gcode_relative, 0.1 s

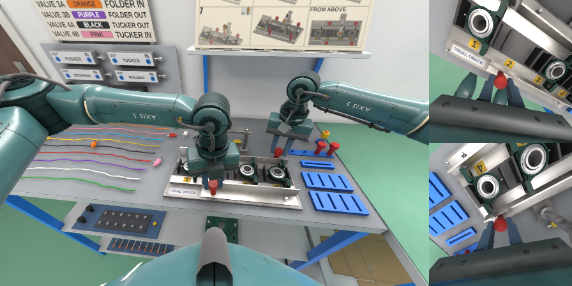R 469 -210 66, -1 0 -100, 37 93 0, 26. L 345 4 66, 0 0 -100, 18 -98 0, 26. Base. Head 0 41. Camera 114 0 410, 75 0 -66, 0 -100 0

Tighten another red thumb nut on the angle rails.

T1 G91 G1 X0.0 Y0.0 Z0.0 A0.0 B0.0 C-11.2 S0.2
T2 G91 G1 X-0.1 Y0.0 Z0.0 A-0.1 B-0.4 C-11.5 S0.0
